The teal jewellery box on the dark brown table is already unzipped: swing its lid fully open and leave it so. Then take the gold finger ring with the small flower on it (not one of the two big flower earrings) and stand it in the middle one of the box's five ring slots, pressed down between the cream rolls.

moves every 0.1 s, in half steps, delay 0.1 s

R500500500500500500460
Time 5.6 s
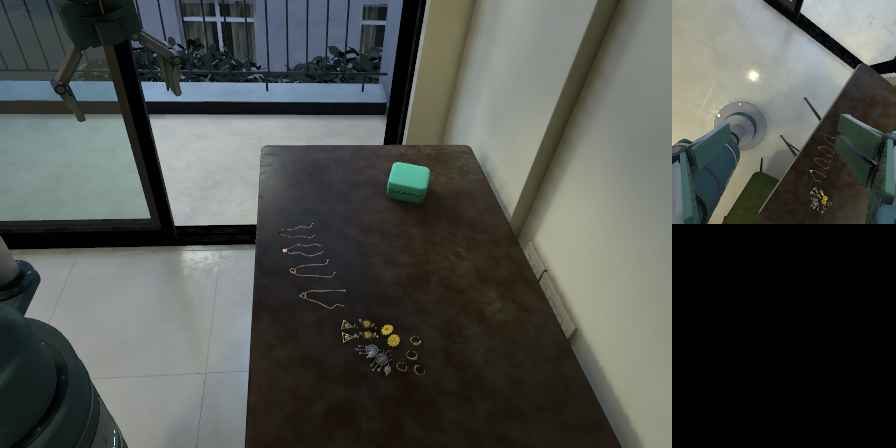C543 R411621456502599511582492557164e387475308

R513502506
R533506516
R556512528500498498500
R576514537499498494500
R587516543
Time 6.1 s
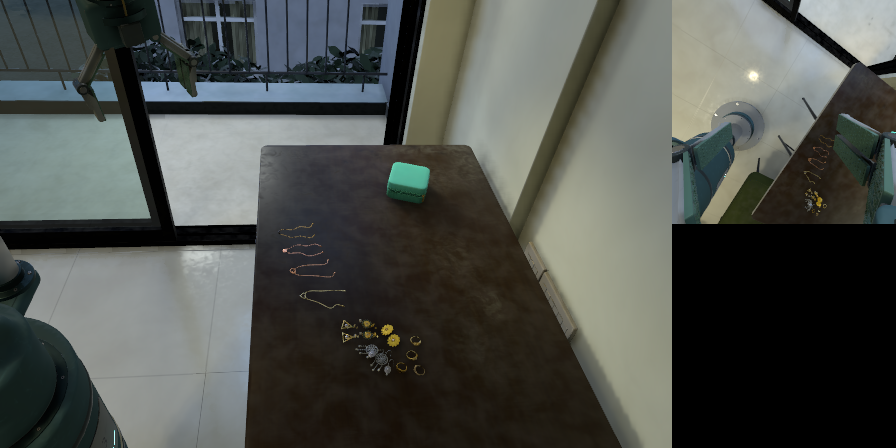C543 R421623461501599511581492558152e387474314

R592516546499500492500
R594516546499498492500
R594518546499498492500
R596518546499498492500
R594518546498498490500
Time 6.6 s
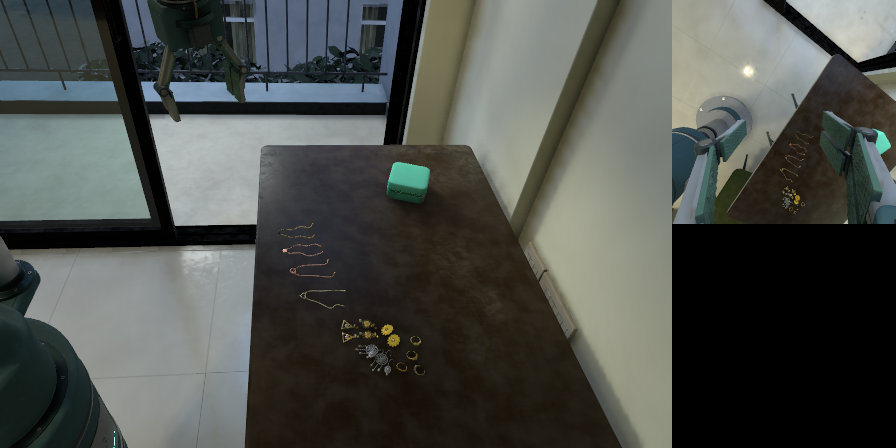C543 R446628473504599510580491559124e393474336

R594518546500498490500
R596520546500498488500
R597524543497496486500
R596526546497494484500
R597530543495492483500
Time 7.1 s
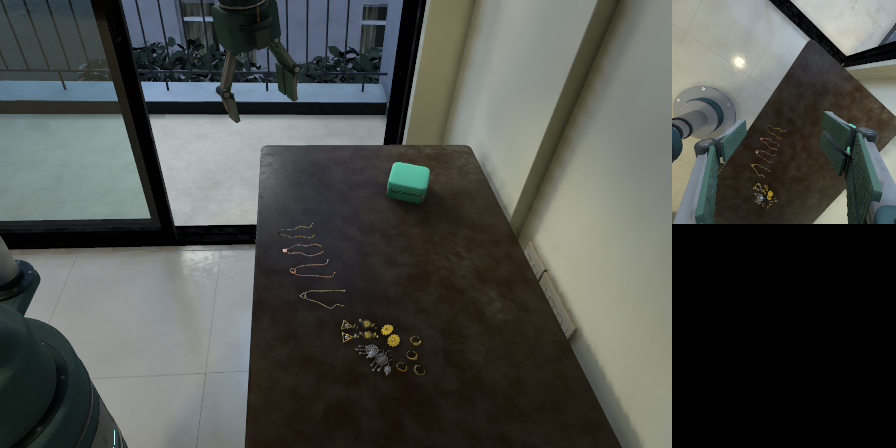C543 R473634486510599508577487563124e404477357

R597532541494492479500
R599538541493490475500
R599542539491486471500
R598548537486484466500
R598552535483482460500
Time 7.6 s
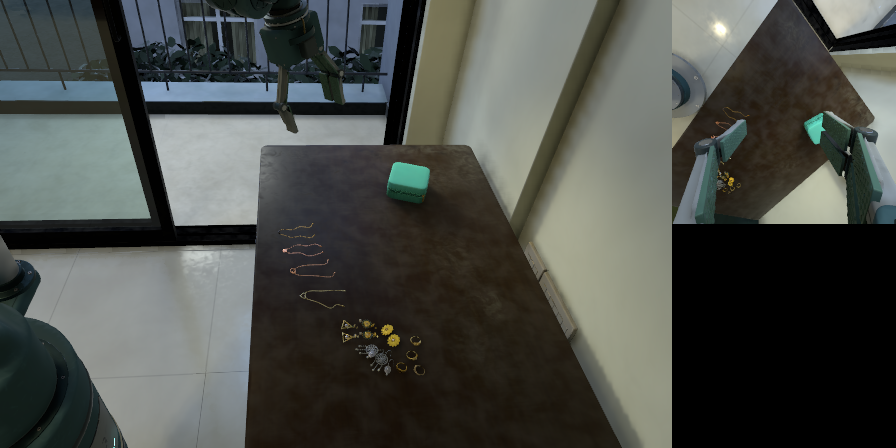C543 R501645496529596502566479572124e416484378

R593560530478478455500
R588564525471478452500
R581562522469478453500
R573558519470482457500
R566554516468484459500
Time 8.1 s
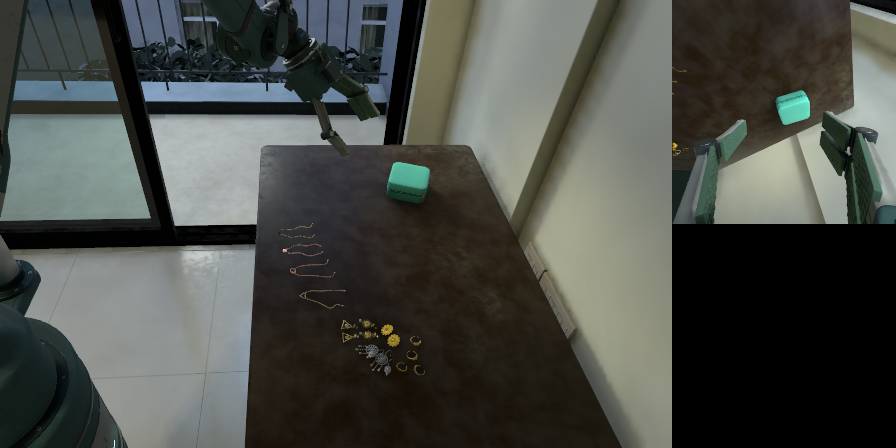C543 R526662503564577490541477588124e427498404

R564554517468486461500
R559552514469488463500
R547542512472492471500
R534530510480496479500
R518514507488498488500
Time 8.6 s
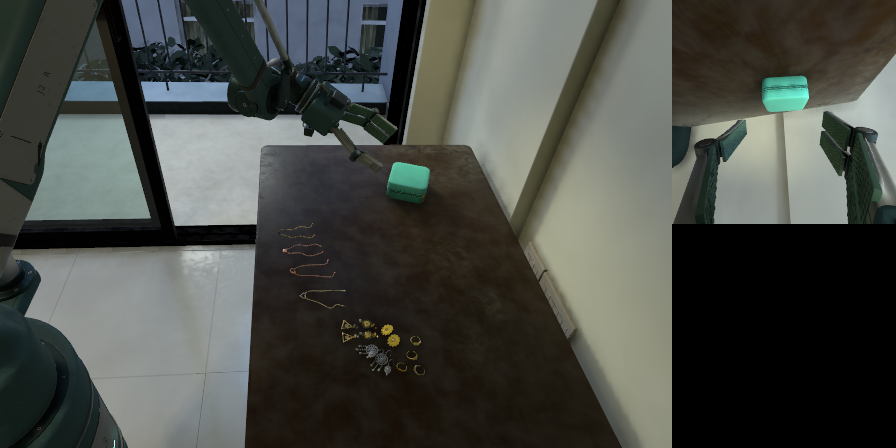C543 R542675506585549481526492596124e436521429

R507506505
hold
hold
hold
hold
hold
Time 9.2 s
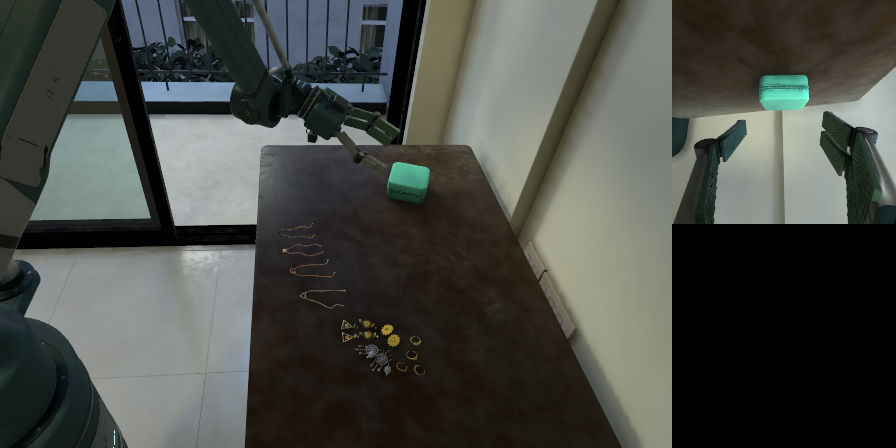C543 R543677507587546480525495597124e437526433

R508518499500500500486
R518538497
R526554497500500498500
R528556495
R528546495
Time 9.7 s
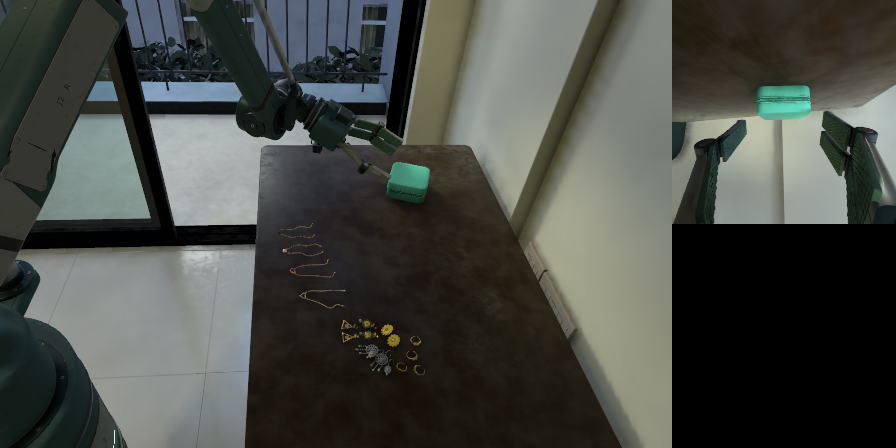C543 R547684506587545480525495597124e441532437

R525526493502500502500
R514512497
hold
hold
hold
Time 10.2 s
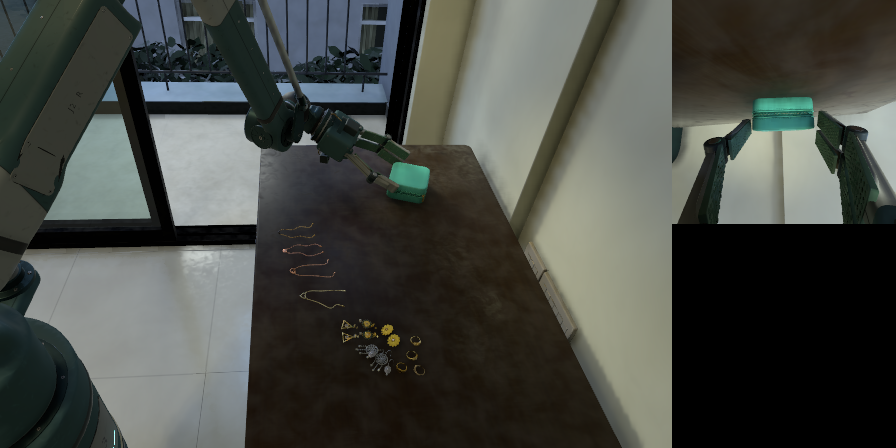C543 R552691506587545480525494597110e445537439

R500500500500500500487
hold
hold
hold
hold
hold
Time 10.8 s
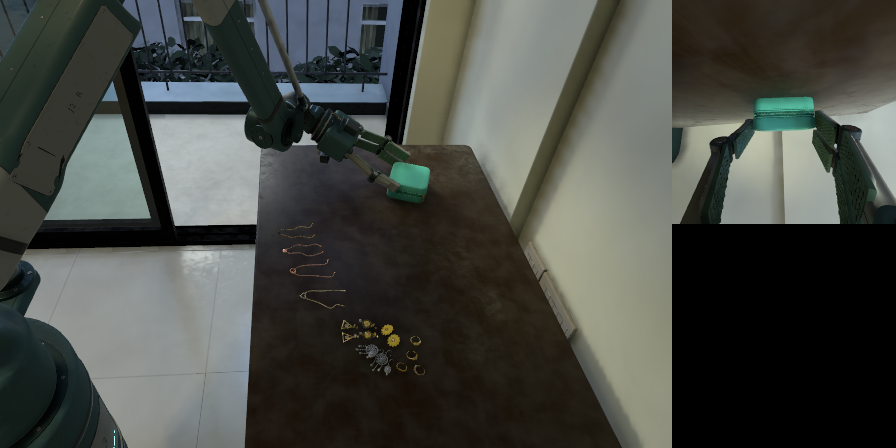C543 R552691505587545480525494597100e445537439

hold
R500500500500500500496
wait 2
R502494500501500508500
R504488499503500516500
R508480497506500523500
R511476496508498531500
R515474495510498535500
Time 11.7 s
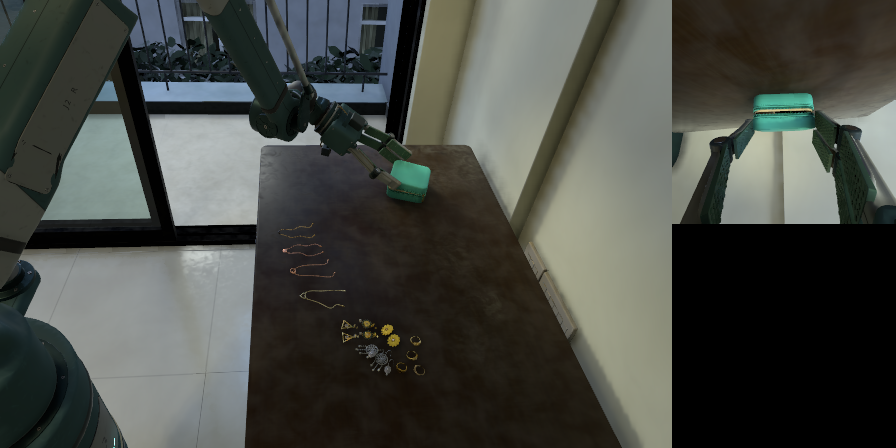C543 R552688505582554481526495596100e445531434

R516476497510498533500
R517476495510498533500
R517478495510498533500
R519480494510498533500
R521480494510500533500
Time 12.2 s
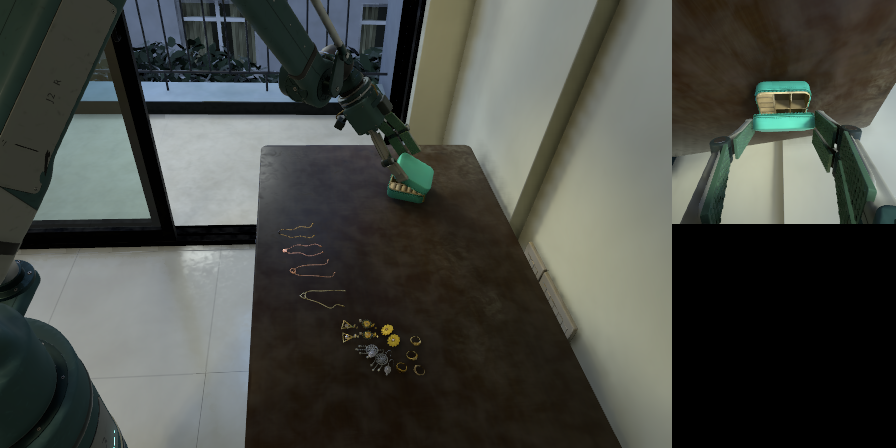C543 R557682504560579487527496596100e449518419

R523482494510500535500
R523484494510498535500
R525486493510500533500
R527488493510500533500
R527490493510500533500
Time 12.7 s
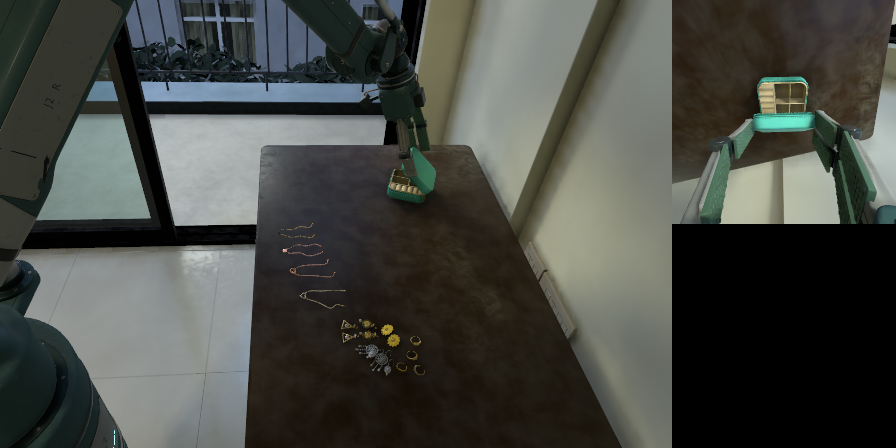C543 R562677503534594493528496596100e457515409

R527492493510500533500
R527494493508500533500
R529496491508500535500
R529498493508500535500
R529500493508500533500
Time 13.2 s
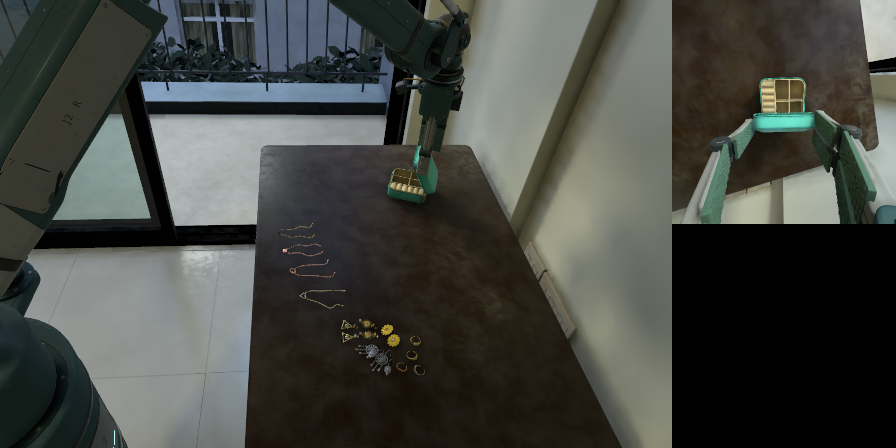C543 R570674501499600503529498596100e470521405

R523502494507500525500
R517504495505500517500
R508504499504502509500
R504504499501502504512
hold
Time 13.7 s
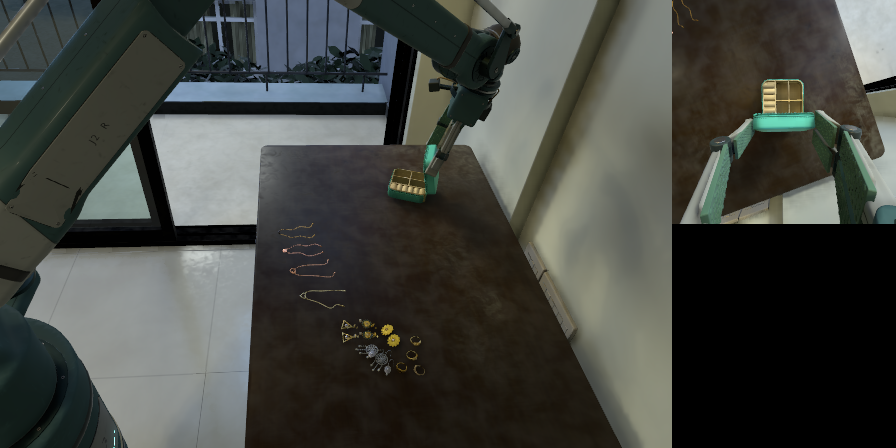C543 R575674500477597509530498595100e482530403

hold
R498504500500500498500
hold
hold
hold
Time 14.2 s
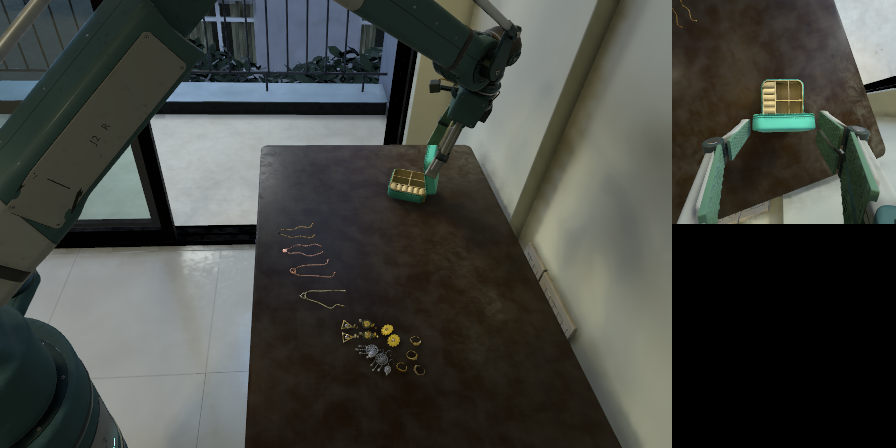C543 R575674500477597509530498595112e482531404

hold
R486500503496498491500
R473500507494498479500
R455498512490498465500
R446500514486496456500
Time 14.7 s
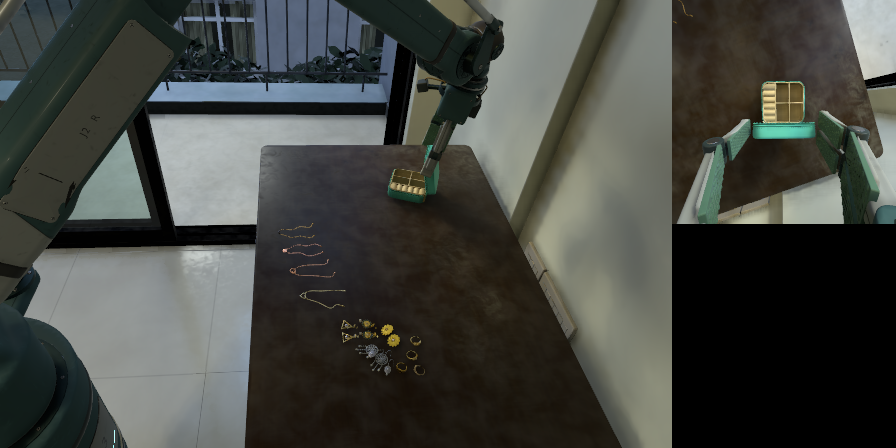C543 R571675501488599506529498596112e477527404

R438498515485494452500
R447498510485496454460
R470494491488498468460
R501492471493498483460
R529494468497498494460
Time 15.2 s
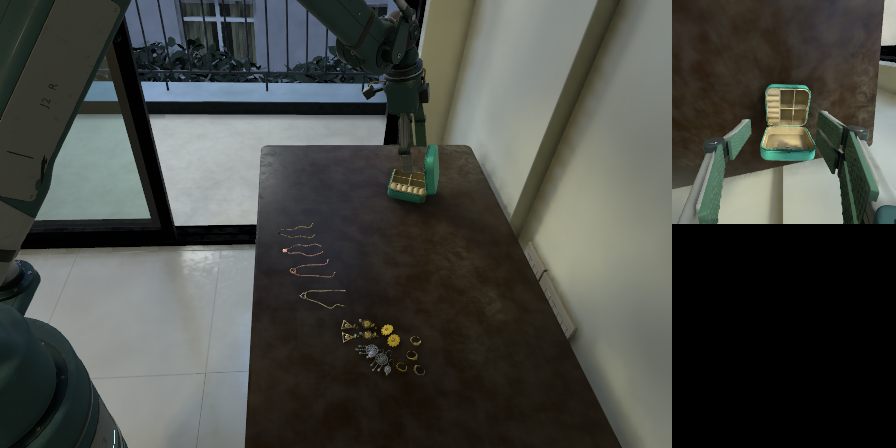C543 R560674501524597494526499597103e457513407

R541498478498500500460
R548504483498500502471
R545504488
R539506491
R533508492
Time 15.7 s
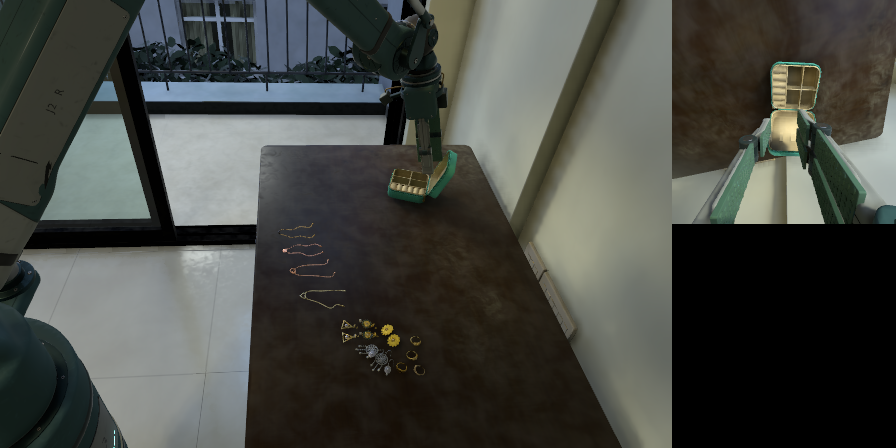C543 R569674496525597494525500597044e461514405

R519506494
R506502499
hold
hold
R481488506500500498486
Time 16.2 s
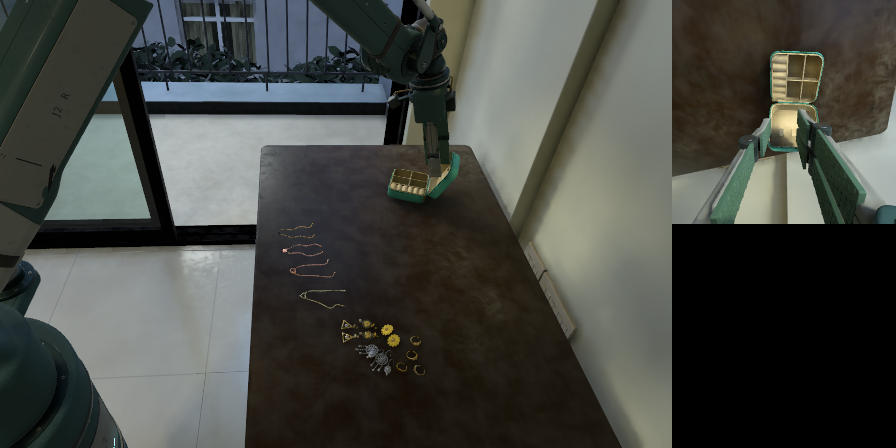C543 R574675495525597494525500597044e463516405

R462478505500498498500
R452476480498480498500
R458484449496460501500
R469490420496444501500
R485502405494436499500
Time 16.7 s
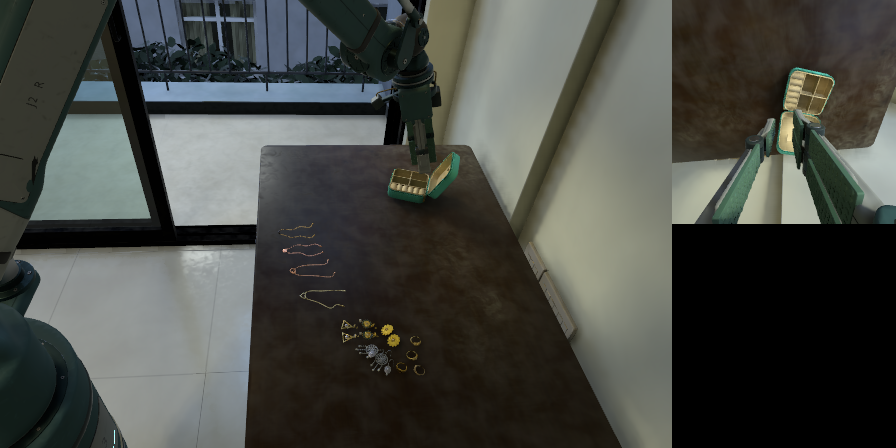C543 R564670488528596497503502600030e456508399

R491506398491432498500
R493506398489432496500
R491504398489432494500
R490506398487432494500
R493508396484434493500
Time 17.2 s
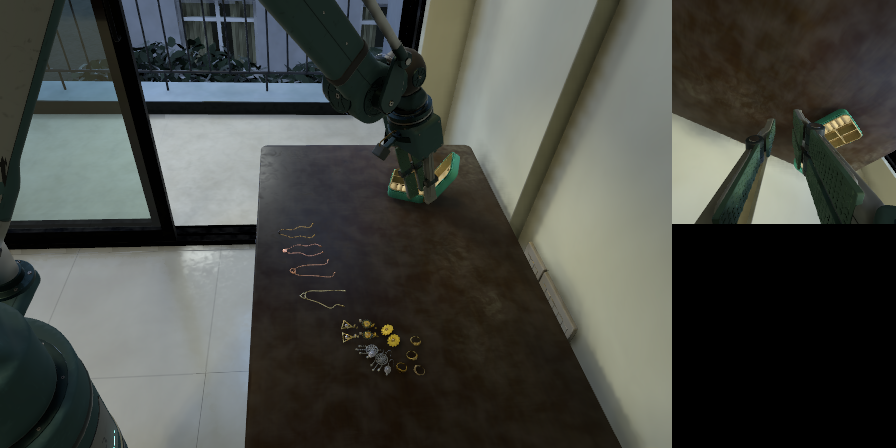C543 R561672460531595510441511580030e451496382

R493510396484434491500
R491512394482432491500
R492512392478430492500
R492514392476430490500
R490516392474432491500
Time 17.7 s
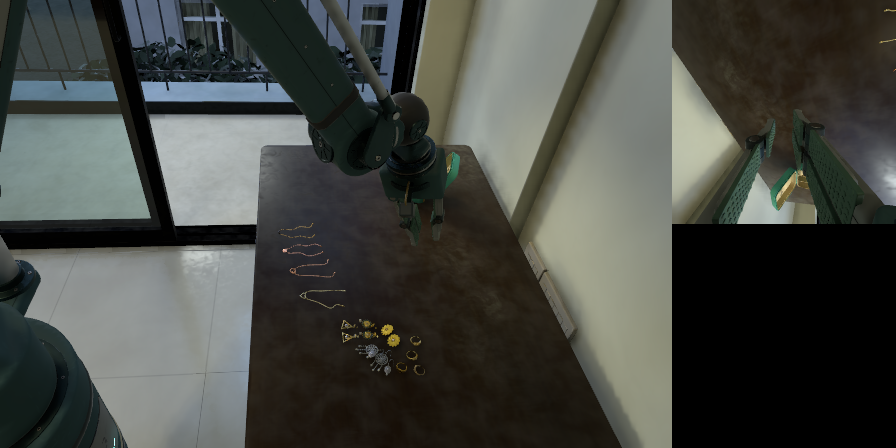C543 R559675430531594516407527524030e449490367

R490520388472432493500
R492520388470430493500
R492522390470430493500
R490524390469432496500
R492524390469432498500
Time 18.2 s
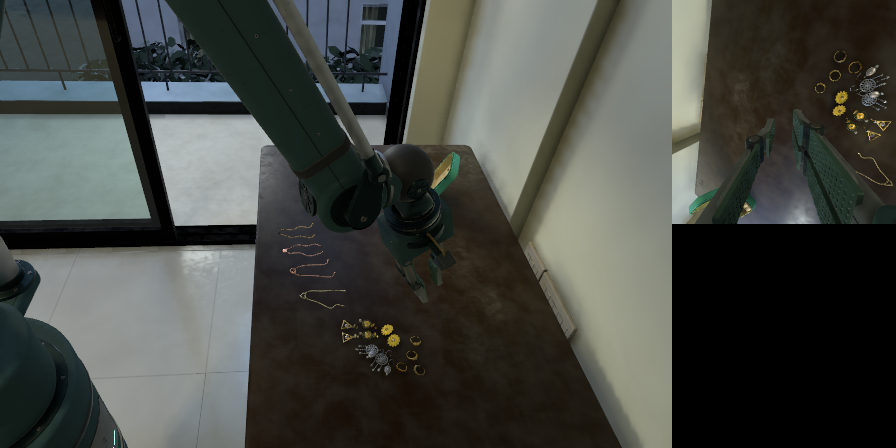C543 R556680399529595515418532454030e450488355

R492522392469432498500
R493522398469436499500
R493520408472442501500
R497516427478454500500
R497510450484468501500
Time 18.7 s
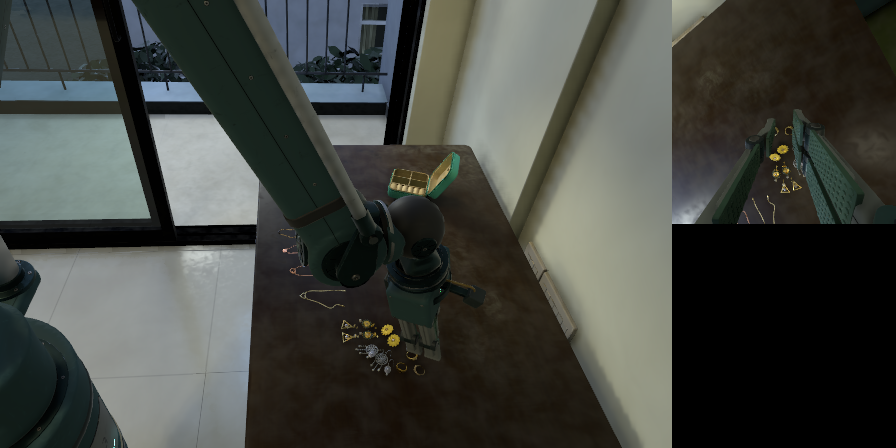C543 R553686372525597508462517409030e454489346

R499506474490484502500
R501504492494496501500
R502502500
hold
hold
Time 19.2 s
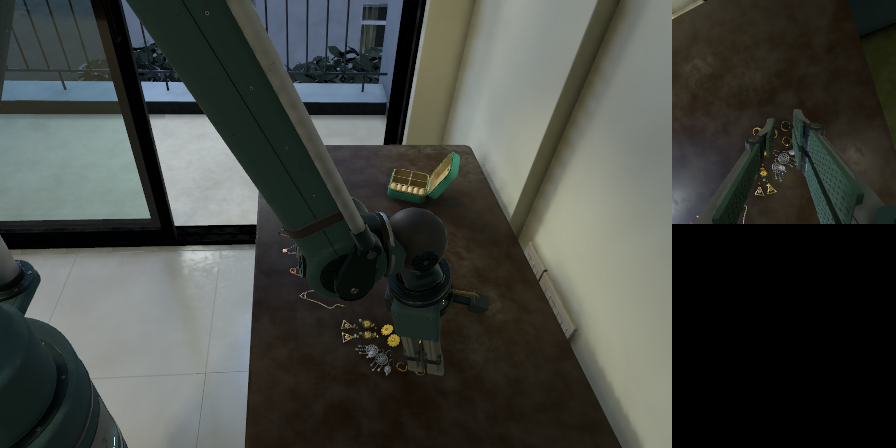C543 R553687367524597506473512405030e455489345

hold
hold
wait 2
R502508502498498509496
R504518501497498515500
R507526503494498521500
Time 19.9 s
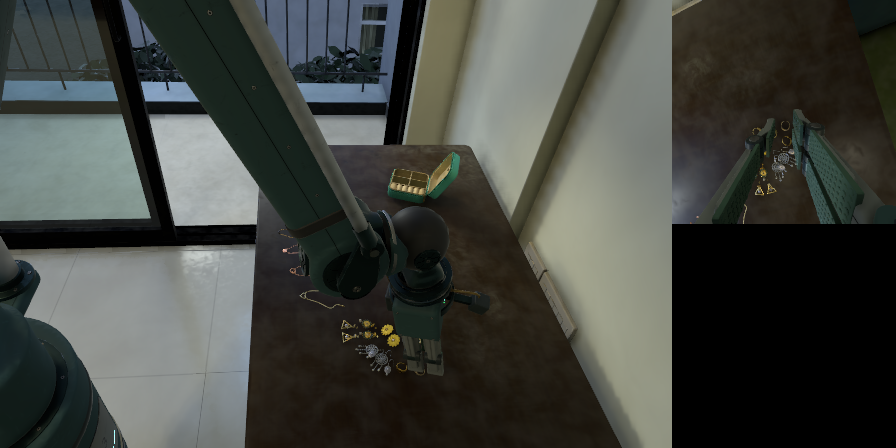C543 R553687367521598505473511404030e456490345

R504528501493496526500
R507532503494496525500
R504532501495498519500
R502528502498498511500
R500522500
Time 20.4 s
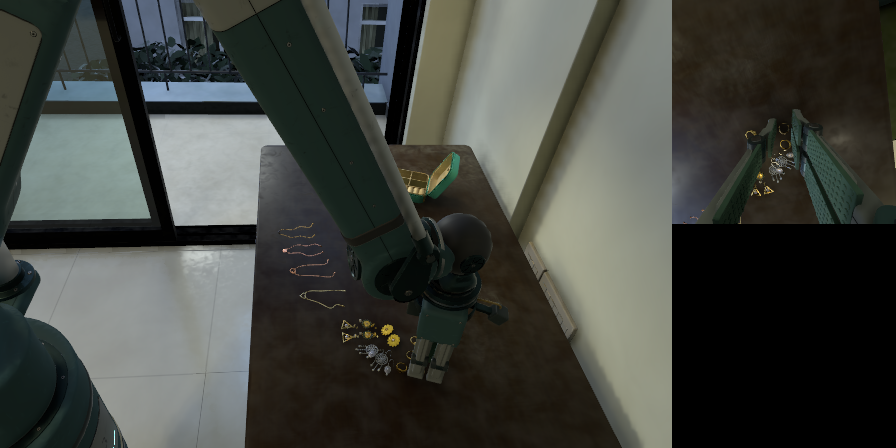C543 R554696367502600500474500403026e470497348

R500512500
hold
hold
R500506500500500500490
hold
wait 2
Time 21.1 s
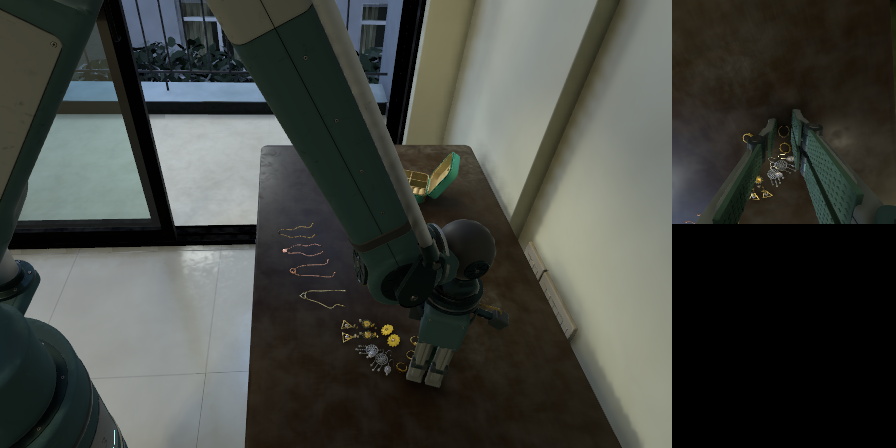C543 R554698367500600500475500403026e472499349

hold
hold
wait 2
R502482500
R501458504
R499444529503500495500
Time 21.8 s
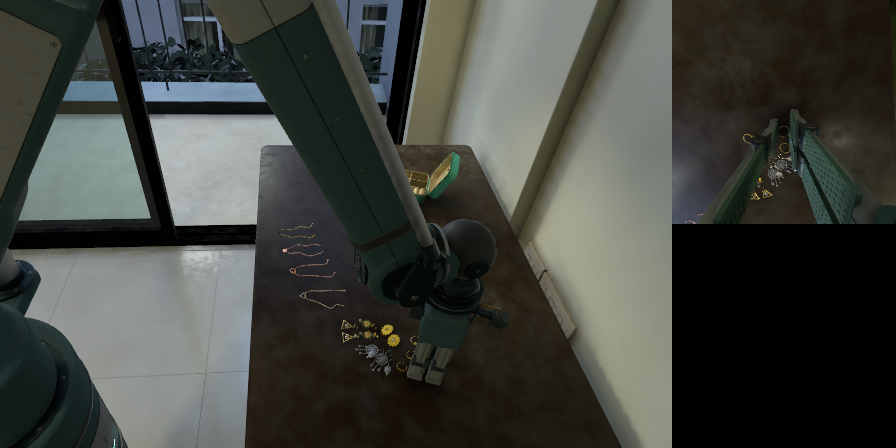C543 R555697367500600500475500403019e471498348

R503446558506500489500
R501464585508498486500
R502484601511498484500
R502492609513500483500
R500492610513498483500
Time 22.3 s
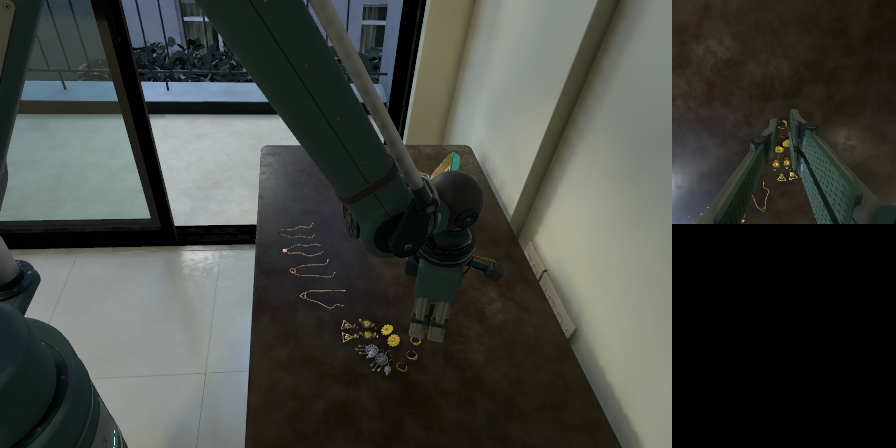C543 R555686385508600504476505403019e459492353

R502494609513498483500
R502494609513498483500
R502494611514498485500
R502494611512498488500
R502496613510498490500
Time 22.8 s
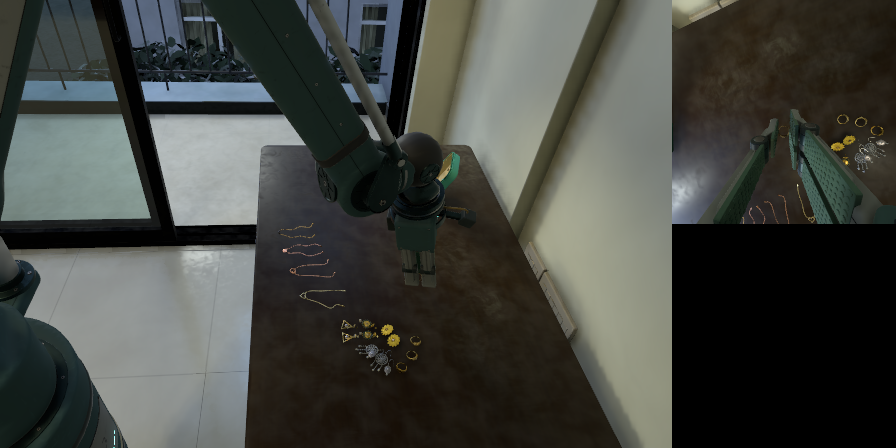C543 R556684415522597512478517404019e455492363

R501498618511498492500
R502498620509496496500
R501498618508496499500
R502502620
R500502624506498501500
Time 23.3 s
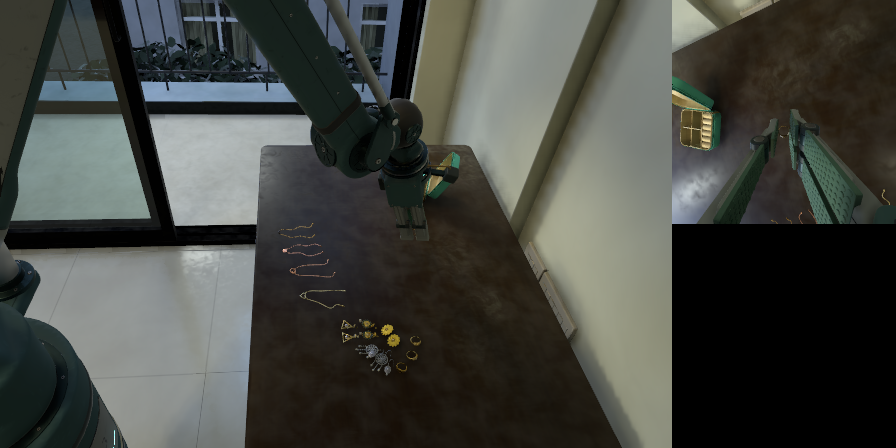C543 R556683447527595517481522404019e455496376

R501502626505496505500
R500504622505496505500
R500504614505498505500
R502502601505498503500
R502502577
